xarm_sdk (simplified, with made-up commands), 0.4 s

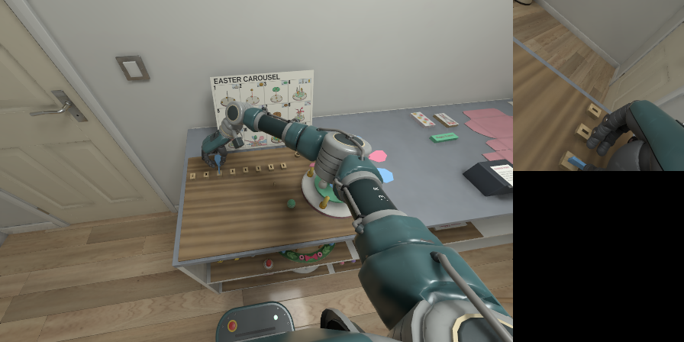R 614 63 75, 0 0 -100, 0 100 0, 16, tips 15 31 125, 24 62 126, 6 62 126, -10 40 66, -21 39 59. Base. Camera 130 -14 618, 61 -9 -79, -15 -99 0
arm.set_servo_cartesian([614.0, 63.4, 75.2, -179.8, 0.0, -179.9])
arm.set_gripper_position(142)
arm.move_thumb(15.0, 31.3, 124.6)
arm.move_index(24.2, 62.3, 126.0)
arm.move_middle(6.4, 62.4, 125.8)
arm.move_ring(-9.5, 40.5, 66.4)
arm.move_little(-21.1, 39.1, 59.3)
base.move(0.0, 0.0, 0.0)

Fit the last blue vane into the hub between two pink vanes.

arm.set_servo_cartesian([614.8, 64.0, 47.3, -179.9, 0.0, -179.4])
arm.set_gripper_position(146)
arm.move_thumb(14.5, 31.4, 124.7)
arm.move_index(24.2, 63.0, 126.0)
arm.move_middle(6.3, 62.4, 125.8)
arm.move_ring(-9.5, 40.4, 65.8)
arm.move_little(-20.9, 39.2, 59.3)
base.move(-0.2, 0.0, 0.0)
